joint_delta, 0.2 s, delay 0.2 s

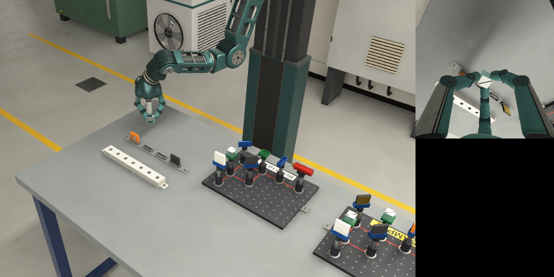R joints 17 12 92 -33 -81 -124, 453 -175 940, 0 0 -100, -27 96 0, 23, tips 0 -18 152, 18 11 152, -18 10 152. Torso joints 832. Base. Camera 1305 788 1768, -63 -51 -59, -64 77 2

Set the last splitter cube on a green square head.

R462484551438342649485t500505498i492496497m508496497
